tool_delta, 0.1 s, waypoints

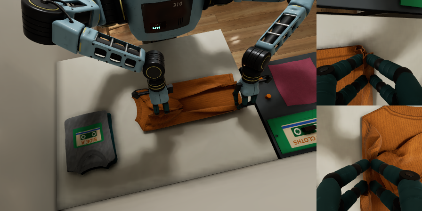R -14 652 227, 7 95 -32, -20 32 92, 0, tips 18 -7 132, 19 9 131, -19 7 132, -19 -10 132. L 334 708 268, 9 91 -41, 19 -42 -89, 0, tips 18 2 131, 19 -13 130, -19 -9 131, -19 7 132. Base. Camera 754, -4 93 35, 100 4 0

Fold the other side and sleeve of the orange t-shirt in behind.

R503536516506500500501t500531478i500457464m500458463r500543464 L500491500491500500501t500472479i500541469m500542464r500458463 B500500500
